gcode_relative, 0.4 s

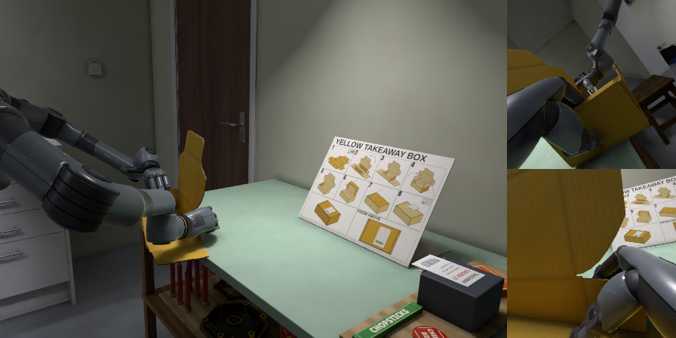R 590 -139 834, 43 72 -54, 90 -31 31, 44, tips 19 -17 120, 23 37 110, 6 49 120, -13 53 120. L 548 92 846, -7 -53 -84, 11 84 -54, 11, tips 14 -29 124, 24 -57 124, 6 -58 124, -14 -61 121. Base. Camera 55 -1101 1261, 58 78 -23, 80 -60 2

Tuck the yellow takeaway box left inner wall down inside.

T1 G91 G1 X0.0 Y0.0 Z0.0 A0.0 B0.0 C0.0 S43.3
T2 G91 G1 X1.2 Y-1.9 Z8.2 A-2.2 B0.4 C0.5 S0.0
T2 M100 (thumb) 1.5 -0.3 -0.1
